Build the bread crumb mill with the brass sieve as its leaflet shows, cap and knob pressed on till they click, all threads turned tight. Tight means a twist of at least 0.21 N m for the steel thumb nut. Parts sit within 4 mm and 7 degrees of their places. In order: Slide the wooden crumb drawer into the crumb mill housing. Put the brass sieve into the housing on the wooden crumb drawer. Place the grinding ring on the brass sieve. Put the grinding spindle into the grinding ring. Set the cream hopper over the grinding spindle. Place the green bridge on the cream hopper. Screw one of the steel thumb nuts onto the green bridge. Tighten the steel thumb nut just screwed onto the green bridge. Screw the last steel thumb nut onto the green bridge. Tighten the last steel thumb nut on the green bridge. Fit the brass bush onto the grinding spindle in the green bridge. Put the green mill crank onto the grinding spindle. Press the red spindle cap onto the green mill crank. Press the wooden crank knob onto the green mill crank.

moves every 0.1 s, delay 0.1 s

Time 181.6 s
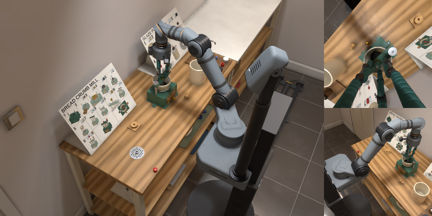C548 R497809595500600497448498415037e542732558

R499474491
R498478478
R498485465500500499505
R498495455
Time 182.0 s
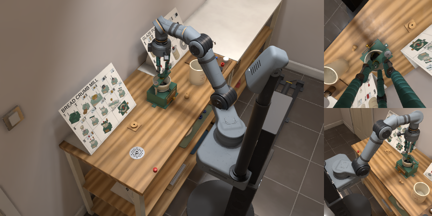C548 R496799583500600498448498414041e544727551

R497504450
R497511449500500500500
R497514449
R498515450
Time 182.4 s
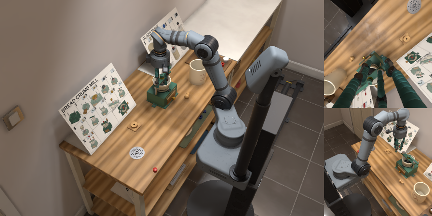C548 R495804563501600499448499415042e549722540

R497516450499499500500
R497517450
R497517450
R497517450e500501487
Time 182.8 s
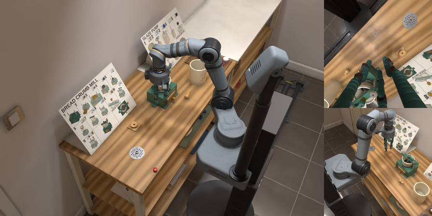C548 R494812538501600499449500414042e550720532

R497517450
R498517451500500501500
R496517451
R496517450499499500500
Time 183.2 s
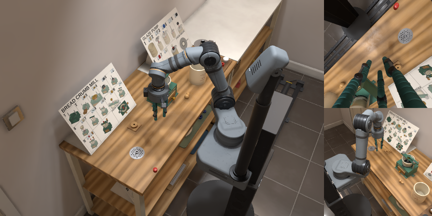C548 R493819519500600500449500414042e547721525

R497517450
R497517450
R498517450499500501500
R497517451
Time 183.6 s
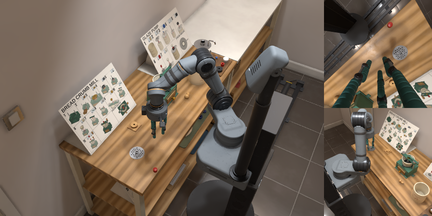C548 R492827497501600500449500414042e540723516

R497518451
R497518453
R497518457
R497517464
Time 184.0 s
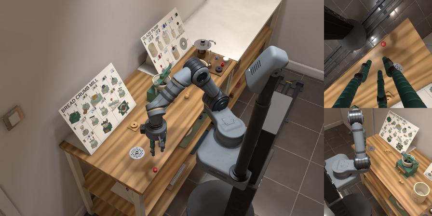C548 R491835476500600500449501414042e532727503

R498517471
R499515478499499500500
R499514485
R499510491
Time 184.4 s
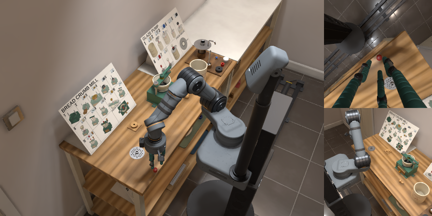C548 R491842466501600500450501414042e527731496

R499507496
hold
hold
hold
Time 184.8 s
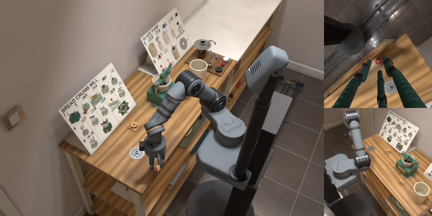C548 R491844465501600500450500413042e526732495

R500505500
R499512500
R499517500500501500500
R499519500e496513496
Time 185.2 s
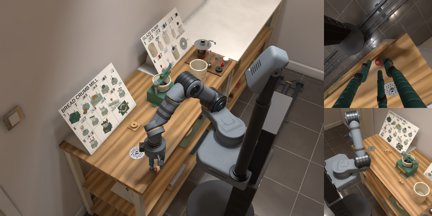C548 R490849465501600500449500414042e524735493

R500515500e497509497
R500509500e498505498
R500504500
hold
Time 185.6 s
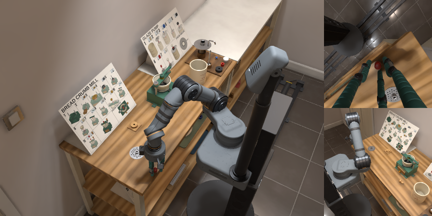C548 R490853465501600500449500414042e523738492

hold
R500500500500500500468
hold
hold
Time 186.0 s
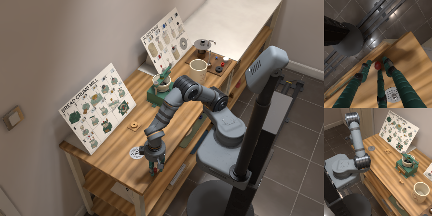C548 R490853465500600500449500414037e523738492

hold
hold
hold
hold
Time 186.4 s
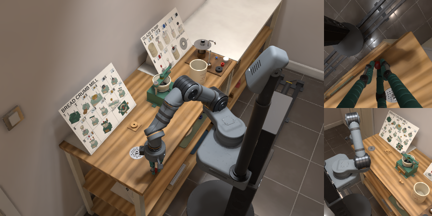C548 R490853465500600500449500414022e523738492

hold
hold
hold
hold
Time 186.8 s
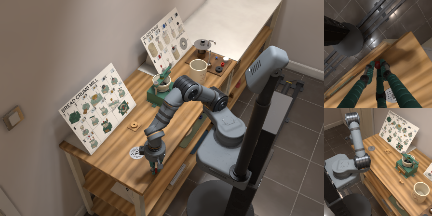C548 R490853465500600500449500414020e523738492

hold
R500494501
R500488503
R501482513
R502477526
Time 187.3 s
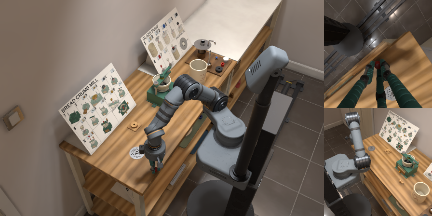C548 R490850466500600500449500414020e525735495

R502474538
R503475546
R503477550
R502478551
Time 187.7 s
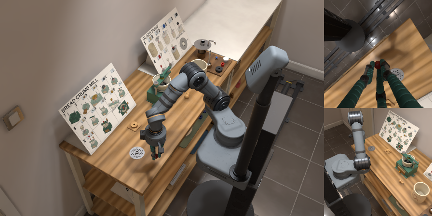C548 R491838483500600499449499414020e534727509

R502479551
R503480552
R503480552502500500500
R503480552
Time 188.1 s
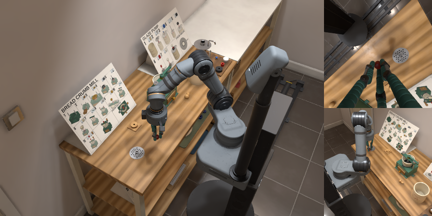C548 R492829506500600499449499414020e542723521

R502480552
R502479552
R502480552
R502480552
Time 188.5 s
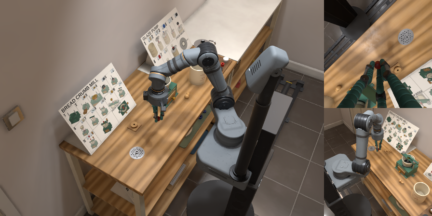C548 R493820529499600499449499414020e548721530

R502480552
R503480552501500499500
R503480552
R502480552
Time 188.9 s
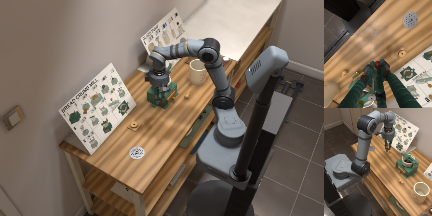C548 R494810552500600499450499414020e550721537

R502480552
R502481551
R502482550501501499500
R501484549
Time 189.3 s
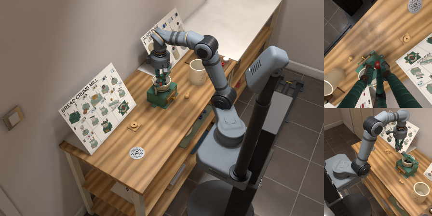C548 R495801575500600499449499414020e546725546

R500488543
R500492537
R500497530
R500501523
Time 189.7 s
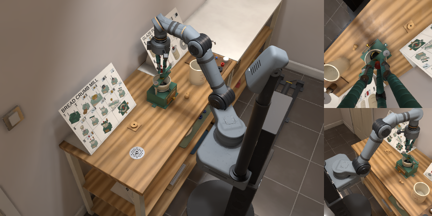C548 R496797594500600499449499414020e540730556

R500505514
R499506506
hold
hold
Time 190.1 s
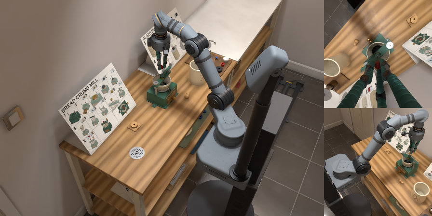C548 R496798598500600499449500414020e539732558

R500500500
hold
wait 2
R501503497e504501499
R503507494e508500498
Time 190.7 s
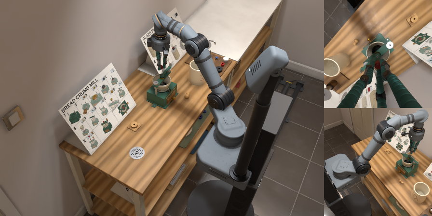C548 R496798598500600500449500414020e539732558

R504511493499500501500
R503514494
R502514497
R500512499
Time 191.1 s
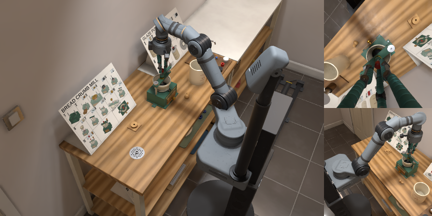C548 R497804595500600499449499414020e543731557

R500509499
R500507500
R500506500
R500505500
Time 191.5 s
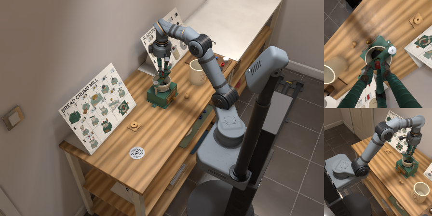C548 R497807595499600499449499414020e543731557

R500506500
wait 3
R500506501
hold
hold
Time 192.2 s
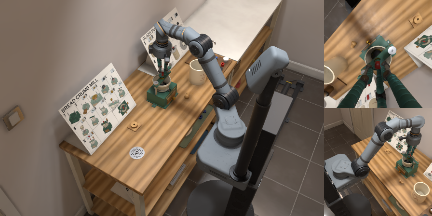C548 R497808595499600499449499414020e543731557

R500503500
R500500500
R501497500
R501495500
hold
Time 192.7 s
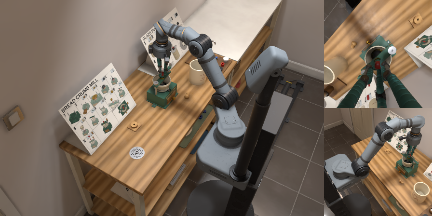C548 R497807595499600499449499414020e543731557

hold
R500498500
hold
hold
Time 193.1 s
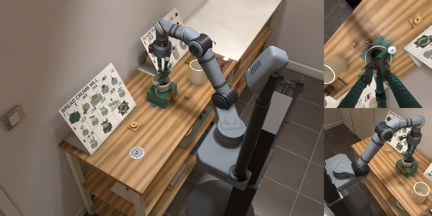C548 R497807595499600499449499414020e543731557

R500500500
R500501500
R500502500
R501501500500500500515
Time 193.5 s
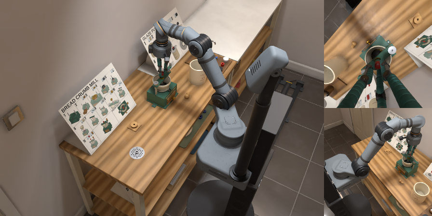C548 R497808595499600499449499414020e543731557

hold
R500500500
hold
hold
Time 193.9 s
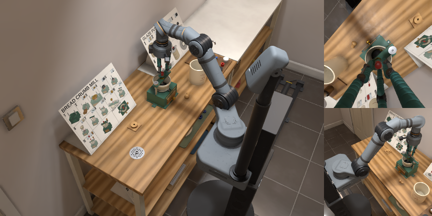C548 R497808595499600499449499414035e543731557

hold
R501499500
R500495500
R501489500
R505486499500499500500
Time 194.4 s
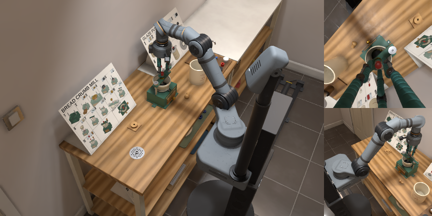C548 R497806595499600499449499414035e543731557

R512487499500498500500
R524495498500496500500
R535505498500495499517
R545514498500494499500
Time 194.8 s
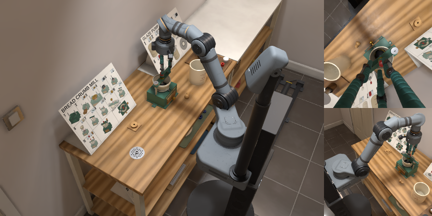C548 R505802595499600499453499412035e551727555

R548521497500493500500
R546528497500493500500
R540534497500494499500
R530541498500495499500
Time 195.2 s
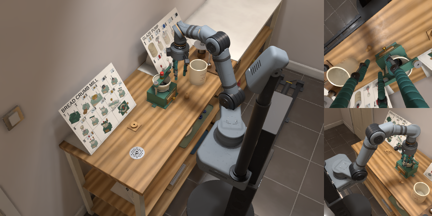C548 R525813594500600500462500408052e566724552

R522543499500497500500
R515540499500498500500
R509535499e500511510
R504529500500499500500
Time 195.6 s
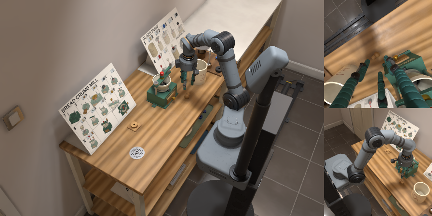C548 R534831593500600500466500406052e567727555

R502523500
R500515500
R499508500
R500503500
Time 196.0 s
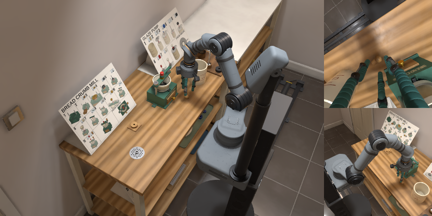C548 R535840593500600500467500406052e566730558

hold
hold
R501504500500499500500
R501509499500497500500
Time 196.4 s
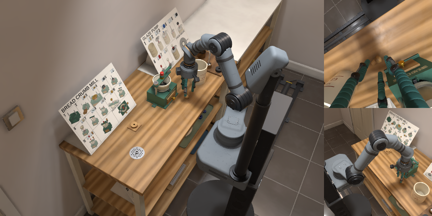C548 R535841593500600500467500406052e566730558

R501516499500497500500
R501521500500498500500
R500521501
R500517500
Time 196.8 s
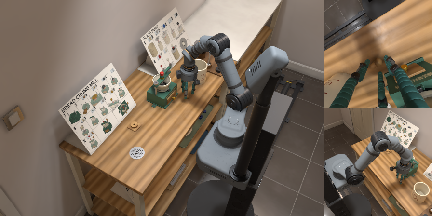C548 R536849593500600500470500404052e563734562

R500511499
R500506499
R500503500
hold
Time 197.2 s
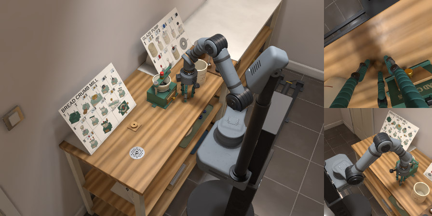C548 R536853593500600500470500404052e562735563

hold
R500500500500500500463
hold
hold
hold
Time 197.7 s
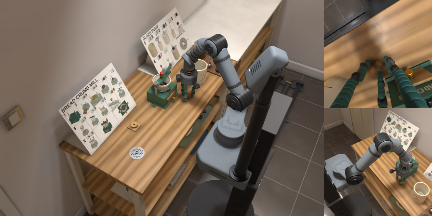C548 R536853593500600500470500404044e562735563

hold
hold
hold
hold
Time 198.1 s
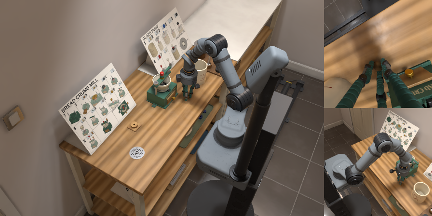C548 R536853593500600500470500404026e562735563

hold
hold
hold
hold
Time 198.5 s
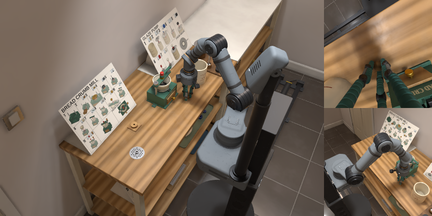C548 R536853593500600500470500404026e562735563

R500494500
R500487500
R500477500499500501500
R499468501498502502500
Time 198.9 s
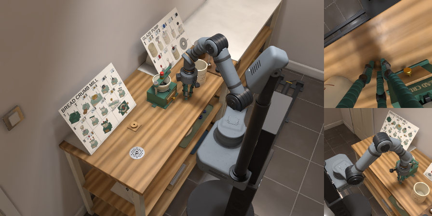C548 R535849593500600500470500404025e564732561

R498466502496504504500
R496470502493506507500
R494473504490509509500
R493475505488511511500
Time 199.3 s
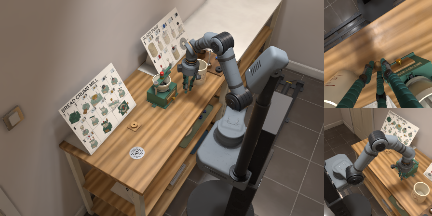C548 R534835594491599493464490407025e570729559

R491476506485512514500
R489477507482514515500
R489479508480515515500
R488482508480514515500
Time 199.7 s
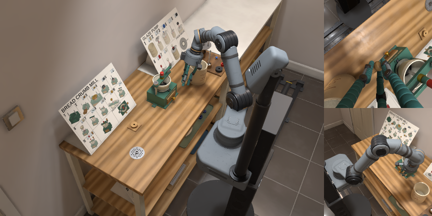C548 R530824597469591474452461421025e576733568

R488483508480514515500
R488481508481515514500
R488480510483516513500
R487480511485516513500
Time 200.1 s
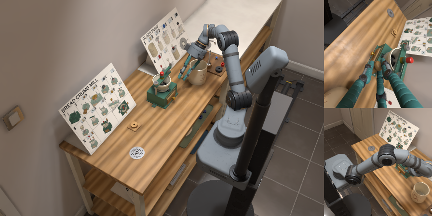C548 R524816600444572459449431448025e580740578

R487479511487517513500
R488479511489517513500
R489480511492517512500
R488481511494517512500
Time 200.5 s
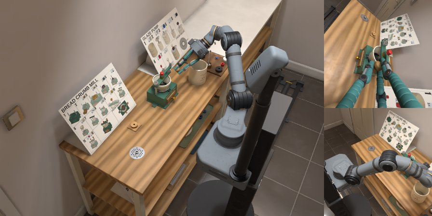C548 R519806605422552464454415475025e586741579

R488481511496517512500
R489482510497516512500e511493488
R490483510497515512500
R491484510497515513500
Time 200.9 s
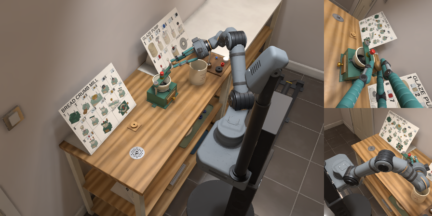C548 R514798610408535483467406491025e590738575

R490490510497513514500
R491495509497510513500
R495501507498507508500
R499504503499503503500
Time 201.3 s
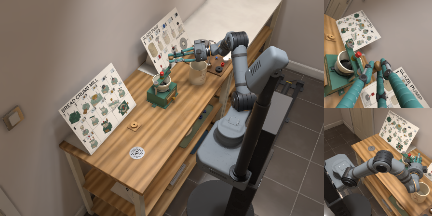C548 R510794615401516499484401500025e590739575

R500503500
R500501499500500500500
hold
R500500500
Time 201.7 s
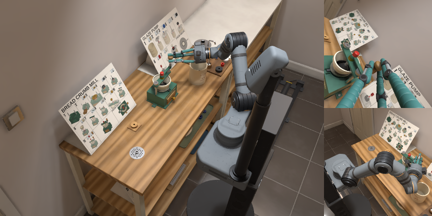C548 R510795615401514501486401501025e590740576

hold
hold
hold
R499505503499500501500
R499509505
